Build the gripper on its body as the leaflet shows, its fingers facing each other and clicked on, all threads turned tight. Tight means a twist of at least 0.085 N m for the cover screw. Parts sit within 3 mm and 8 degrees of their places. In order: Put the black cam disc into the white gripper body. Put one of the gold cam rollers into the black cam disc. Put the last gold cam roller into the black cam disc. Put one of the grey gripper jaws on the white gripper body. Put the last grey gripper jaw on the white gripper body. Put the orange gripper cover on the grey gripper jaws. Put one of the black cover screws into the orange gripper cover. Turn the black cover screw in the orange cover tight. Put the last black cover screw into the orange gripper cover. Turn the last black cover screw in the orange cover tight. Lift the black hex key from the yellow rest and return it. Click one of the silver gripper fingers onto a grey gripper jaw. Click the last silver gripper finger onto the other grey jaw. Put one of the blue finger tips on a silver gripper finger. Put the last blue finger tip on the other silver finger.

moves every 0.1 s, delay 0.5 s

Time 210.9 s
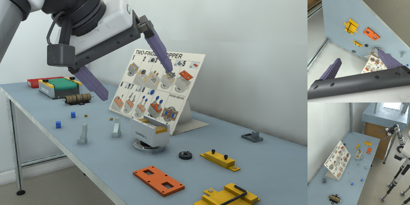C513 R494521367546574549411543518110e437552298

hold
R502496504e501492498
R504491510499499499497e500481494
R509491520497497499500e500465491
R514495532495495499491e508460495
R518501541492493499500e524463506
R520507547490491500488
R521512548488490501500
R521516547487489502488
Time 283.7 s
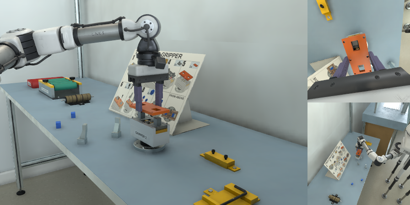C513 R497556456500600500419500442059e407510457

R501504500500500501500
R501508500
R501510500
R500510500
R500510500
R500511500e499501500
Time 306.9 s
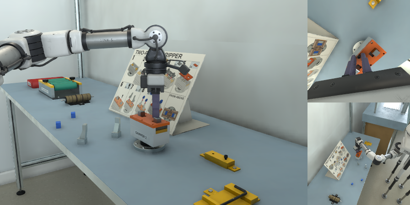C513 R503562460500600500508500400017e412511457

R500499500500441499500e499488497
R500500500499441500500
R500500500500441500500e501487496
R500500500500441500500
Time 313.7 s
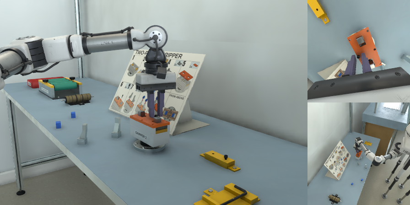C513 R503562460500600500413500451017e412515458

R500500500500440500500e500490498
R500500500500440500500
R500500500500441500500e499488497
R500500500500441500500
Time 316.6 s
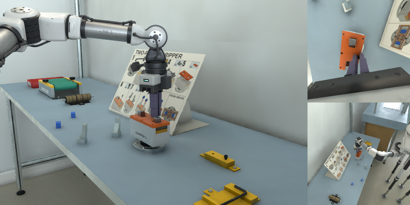C513 R503562460500600500555500584008e412497453

R499501500499559500500e500511503
R499501500500559501500
R499501500501559501500e501509502
R499501500500559501500
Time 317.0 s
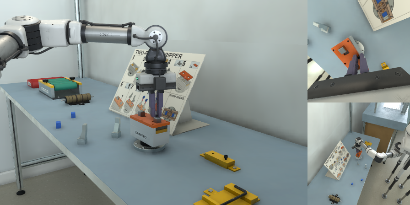C513 R503562460500600500595500531008e412502455

R499501500500559501500e500510502
R499501500500559501500
R499501500500559500500e500506501
R499501501500559500500
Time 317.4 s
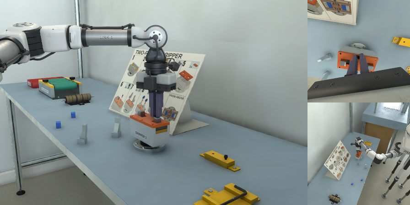C513 R503562460500600500581500441009e412506456

R498501501501559500500e500506501
R498501501501559501500
R499501501501559501500e501507501
R499501501500559501500
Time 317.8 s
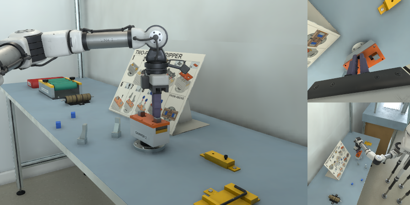C513 R503562460500600500521500402008e412511457

R499501501500559500500e500506501
R499501501500559500500
R499501501501559500500e500502500
R499500502501559500500
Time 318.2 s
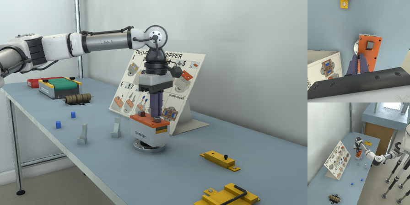C513 R503562460500600500433500426009e412513457

R499500502500559500500e500503500
R500500501500559500500
R500500501501558500500e501505501
R500500501501555500500
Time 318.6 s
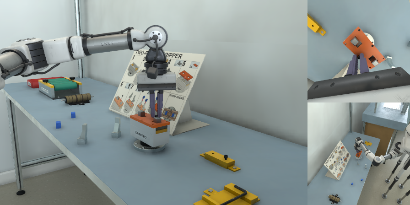C513 R503562460500600500401500489008e412516458

R500500501500547500510e500501500
R500500501500529500508
R500500501500512500500
hold
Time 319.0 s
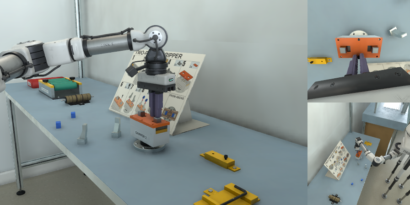C513 R503562460500600500433500574008e413518458

hold
hold
hold
hold
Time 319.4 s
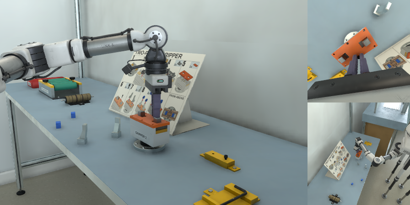C513 R503562460500600500481500598008e413519458

hold
hold
hold
R500500500500489500500
R500500500500477500500
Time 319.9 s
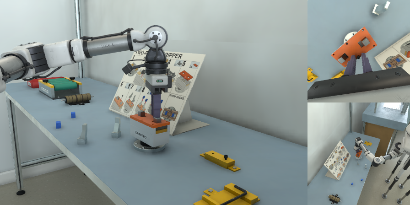C513 R503562460500600500482500598019e413519458

R500500500500461500500e499498500
R500500500500449500500
R500500500500442500500e499492499
R500501500500441500500
R500500500500441500500
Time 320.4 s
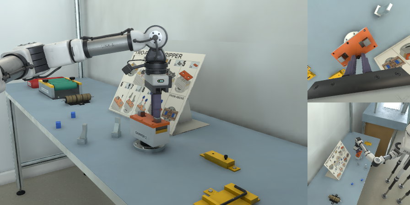C513 R503562460500600500472500596017e413519458

R500499500500441500500e499495500
R500500500500441500500
R500500500500441500500e499490499
R500501500500441500500
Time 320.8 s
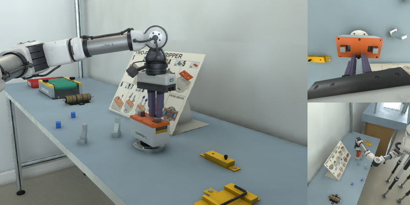C513 R503563460500600500416500555017e413518458

R500499500500441500500
R500499500500441500500e500493499
R500500500500441500500
R500500500500441500500e499492499
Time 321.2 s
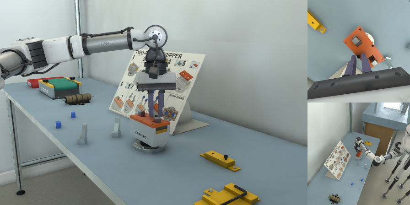C513 R503562460500600500403500475017e412516458

R500500500500441500500e499492499
R500500500500441500500
R500500500500443500500e499491498
R500500500500453500500
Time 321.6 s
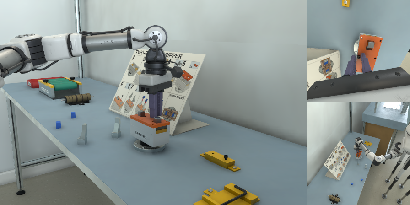C513 R503562460500600500445500417017e412514457

R500499500500467500500
R500500500500483500500
R500500500500494500500
hold
